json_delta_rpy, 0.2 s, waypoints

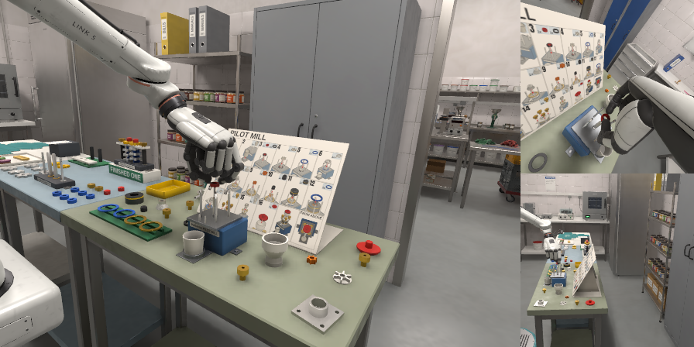R 522 -144 158, 9 -1 -100, 35 -94 4, 6, tips 24 47 155, 25 85 157, 9 64 90, -14 60 80, -31 60 72. Base. Camera 3 -631 371, 80 55 -25, 57 -82 5

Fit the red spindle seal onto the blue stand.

{"arm": {"position": {"x": -0.3, "y": -1.9, "z": -4.5}, "rotation": {"roll": -0.4, "pitch": -0.3, "yaw": 0.0}, "grip": 0.00, "thumb": {"thumb_x": 0.4, "thumb_y": 4.9, "thumb_z": -1.9}, "index": {"index_x": 0.7, "index_y": -4.7, "index_z": -1.7}, "middle": {"middle_x": 0.0, "middle_y": 0.1, "middle_z": 0.0}, "ring": {"ring_x": -0.3, "ring_y": 0.4, "ring_z": -0.1}, "little": {"little_x": 0.6, "little_y": 0.0, "little_z": -0.2}}, "base": {"forward": 0.0, "left": -0.1, "turn_left": 0.0}}
